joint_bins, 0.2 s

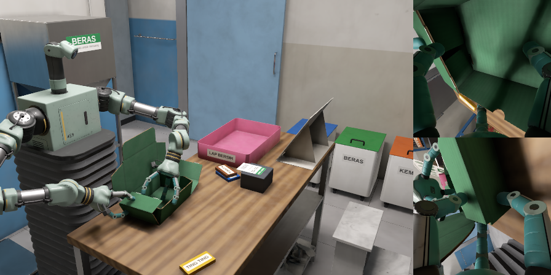R joints 61 64 -86 126 -122 21 34, 450 -116 917, 40 78 -48, -71 -7 -70, 51, tips 0 -33 147, 29 17 147, -29 17 147. L joints 74 28 -80 90 -104 71 145, 528 -11 910, -1 -61 -79, -34 75 -57, 130, tips 0 73 147, 59 -34 148, -67 -39 146. Torso joints 361. Base. Camera 1270 -998 1664, -44 81 -38, 88 48 1

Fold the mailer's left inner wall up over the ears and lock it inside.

123 130 130 127 132 119 131 64 128 128 128 128 128 128 128 128 128 138 119 115 125 118 136 118 255 128 132 128 132 125 127 127 128 128 128 128 128 128
